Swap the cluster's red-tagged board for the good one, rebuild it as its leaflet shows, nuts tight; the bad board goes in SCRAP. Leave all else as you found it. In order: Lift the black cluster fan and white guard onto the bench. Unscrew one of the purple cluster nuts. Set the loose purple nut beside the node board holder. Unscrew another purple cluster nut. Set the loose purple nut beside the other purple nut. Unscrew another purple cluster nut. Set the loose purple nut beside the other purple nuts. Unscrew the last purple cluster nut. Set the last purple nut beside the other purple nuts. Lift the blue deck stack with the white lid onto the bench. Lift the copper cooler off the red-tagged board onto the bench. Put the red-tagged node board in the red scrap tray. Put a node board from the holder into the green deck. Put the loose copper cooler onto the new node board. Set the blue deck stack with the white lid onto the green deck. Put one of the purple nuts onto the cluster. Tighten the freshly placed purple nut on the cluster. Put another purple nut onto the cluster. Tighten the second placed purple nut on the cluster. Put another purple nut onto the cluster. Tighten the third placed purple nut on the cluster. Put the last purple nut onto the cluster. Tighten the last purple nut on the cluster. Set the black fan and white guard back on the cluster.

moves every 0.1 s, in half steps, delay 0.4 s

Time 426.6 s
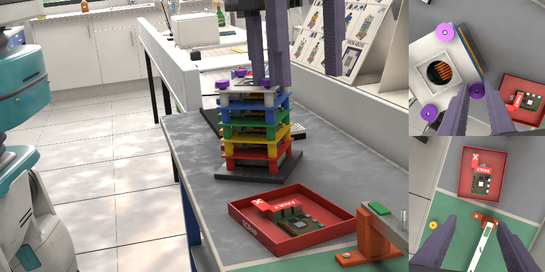C518 R531534408500600500593500538064e460473384 L524548470500600500565500424025e475487526

L500502500500614500500
L500502500500578500500
L500502500500532500500
hold
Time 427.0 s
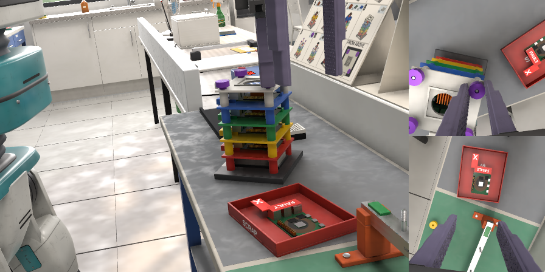C518 R531534408500600500593500538064e460473384 L524548470500600500483500402025e475487526

hold
L500502500500500500515
L500502500500500500508
hold
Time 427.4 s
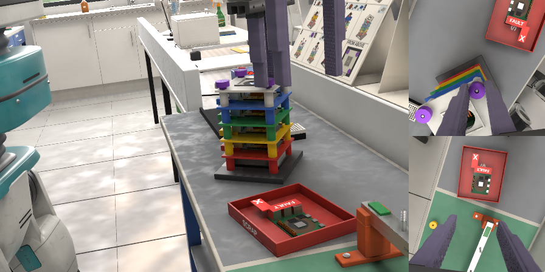C518 R531534408500600500593500538064e460473384 L524548470500600500432500427025e475487526

hold
hold
hold
L500498500500480500500
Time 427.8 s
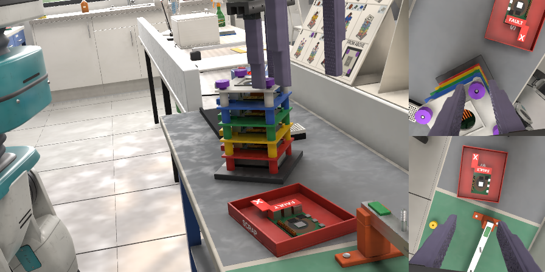C518 R531534408500600500593500538064e460473384 L524549470500600500431500427040e475487526

L500498500500436500500
L500500500500398500500e500498500
L500500500500384500500
L500500500500384500500
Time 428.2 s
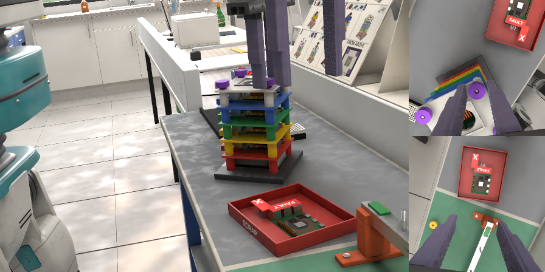C518 R531534408500600500593500538064e460473384 L524548470500600500433500426033e475487526

L500502500500384500500e500498497
L500500500500382500500
L500498500500382500500
L500498500500384500500
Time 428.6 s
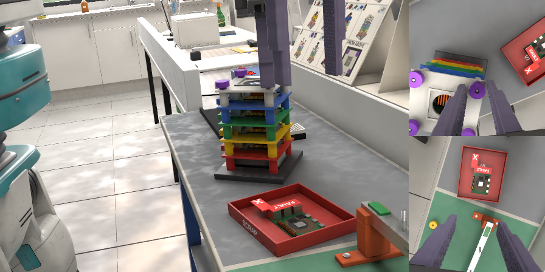C518 R531534408500600500593500538064e460473384 L524548470500600500501500400033e475487526

L500500500500384500500e500496500
L500502500500384500500
L500500500500382500500
L500500500500382500500
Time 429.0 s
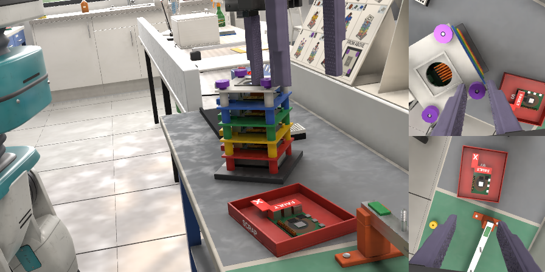C518 R531534408500600500593500538064e460473384 L524548470500600500578500437033e475487526

L500500500500384500500e500498500
L500500500501384502500
L500500500500382500500
L497502500500382500500e500496503
